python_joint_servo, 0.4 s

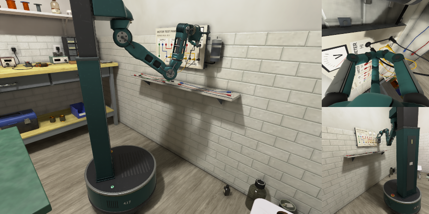R joints 12 48 123 40 -83 -161, 603 67 1117, 56 60 -58, -72 -1 -70, 2, tips 0 -7 150, 9 5 152, -9 5 152. Torso joints 518. Base. Camera -40 -1054 1133, 30 88 -37, 95 -32 1
arm.servo_j([0.206, 0.832, 2.152, 0.695, -1.442, -2.806])
arm.gripper.move(0.002)
arm.move_thumb(0.000, -0.007, 0.150)
arm.move_index(0.009, 0.005, 0.152)
arm.move_middle(-0.009, 0.005, 0.152)
torso.move(0.518)
base.move(0.000, 0.000, 0.000)

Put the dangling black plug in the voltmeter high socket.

arm.servo_j([0.198, 0.828, 2.127, 0.694, -1.403, -2.823])
arm.gripper.move(0.000)
arm.move_thumb(0.000, -0.007, 0.149)
arm.move_index(0.003, 0.002, 0.149)
arm.move_middle(-0.003, 0.002, 0.149)
